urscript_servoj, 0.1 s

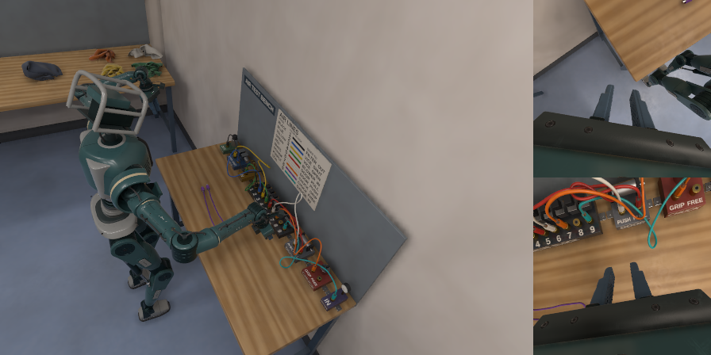R joints 112 80 -116 93 87 -63 16, 499 -491 186, 39 -2 -92, -3 -100 0, 27. L joints 106 102 -83 121 -73 97 155, 312 415 283, 19 -22 -96, -73 -68 1, 27. Torso joints 465. Base. Camera -49 -1116 1344, 44 56 -70, 85 -50 13
servoj([1.9508, 1.3891, -2.0199, 1.6175, 1.5253, -1.1067, 0.2746]) # right
rq_move(193) # right
servoj([1.8492, 1.7876, -1.4419, 2.1058, -1.2695, 1.6865, 2.6972]) # left
rq_move(192) # left
set_torso([0.465])
set_base([0.000, 0.000, 0.0000])

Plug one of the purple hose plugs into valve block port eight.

servoj([1.9560, 1.3773, -2.0105, 1.6294, 1.5377, -1.1397, 0.3423]) # right
servoj([1.8488, 1.7877, -1.4425, 2.1049, -1.2697, 1.6860, 2.6959]) # left
